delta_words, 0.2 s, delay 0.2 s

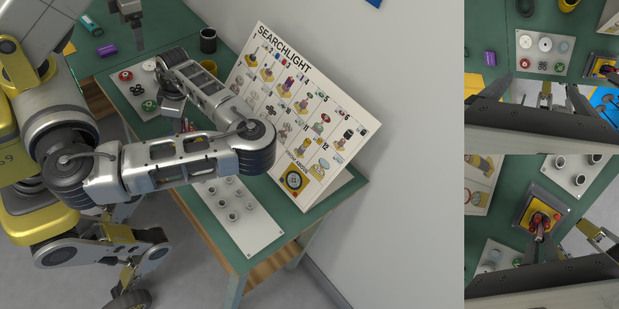R -95 765 612, 0 100 0, -16 0 -99, 13. L -230 643 819, 0 100 0, 50 0 -87, 110. Base. Camera 860, 5 83 56, 100 -6 0

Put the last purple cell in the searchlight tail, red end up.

R down 15 close 4 B500500500
